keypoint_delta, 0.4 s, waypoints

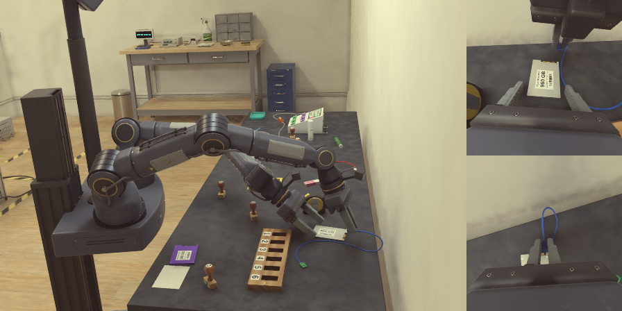R 303 681 1265, 38 91 -16, -39 0 -92, 13. L 210 712 1337, 73 62 -31, -39 0 -92, 86. Base. Camera 733, -2 33 94, 100 6 0

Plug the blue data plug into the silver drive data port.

R506522506495501489505501512 L501505499500500501500500501 B500500500
